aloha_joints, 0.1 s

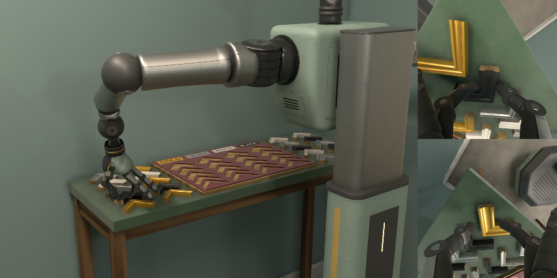R joints 106 99 -122 115 -69 -4 -29, 346 -487 47, 9 11 -99, -69 72 2, 38, tips 0 -29 145, 23 101 131, 0 27 147, -23 101 131. L joints 99 82 -123 102 -58 2 -27, 432 471 23, 10 -14 -98, 72 70 -3, 25, tips 0 23 145, 23 -100 131, 0 -20 146, -23 -100 131. Torso joints 733. Base. Camera -981 1088 636, 80 -53 -28, -56 -83 -1
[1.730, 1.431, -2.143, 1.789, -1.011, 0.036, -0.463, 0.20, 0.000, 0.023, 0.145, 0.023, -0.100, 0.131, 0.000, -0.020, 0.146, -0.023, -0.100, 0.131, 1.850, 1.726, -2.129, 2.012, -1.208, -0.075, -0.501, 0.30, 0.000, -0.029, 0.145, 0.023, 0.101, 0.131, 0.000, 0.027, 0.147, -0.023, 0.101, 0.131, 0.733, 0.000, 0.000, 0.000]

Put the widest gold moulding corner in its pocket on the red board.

[1.732, 1.430, -2.141, 1.788, -1.015, 0.037, -0.462, 0.07, 0.000, 0.003, 0.136, 0.023, -0.094, 0.136, 0.000, 0.009, 0.132, -0.023, -0.094, 0.136, 1.850, 1.727, -2.129, 2.012, -1.208, -0.075, -0.501, 0.30, 0.000, -0.029, 0.145, 0.023, 0.102, 0.129, 0.000, 0.027, 0.147, -0.023, 0.103, 0.129, 0.733, 0.000, 0.000, 0.000]
